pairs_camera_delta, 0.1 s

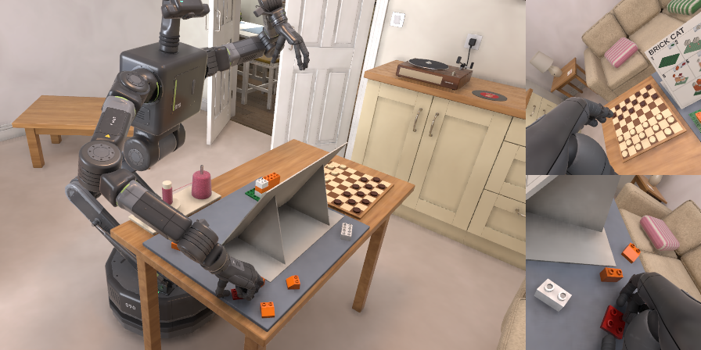R -62 308 1036, -8 87 49, 97 -4 23, 25, tips 16 19 106, 16 75 107, 6 43 74, -10 40 66, -21 40 59. L 90 -403 1469, -8 87 49, -84 -32 43, 96, tips 15 12 123, 21 -106 124, 4 -106 125, -13 -107 122, -28 -104 102. Base. Camera 785, 8 -87 -49

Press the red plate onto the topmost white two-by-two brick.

R: position x=+0 y=+0 z=+1 rotation rx=+0.0 ry=-0.1 rz=+0.1 grip=-6 thumb thumb_x=+0 thumb_y=+4 thumb_z=+0 index index_x=+0 index_y=-4 index_z=+1 middle middle_x=+0 middle_y=+0 middle_z=+0 ring ring_x=+0 ring_y=+0 ring_z=+0 little little_x=+0 little_y=+0 little_z=+0 | L: position x=+0 y=+0 z=+0 rotation rx=+0.0 ry=+0.0 rz=-0.1 | base forward=+0 left=+0 turn_left=+0.0
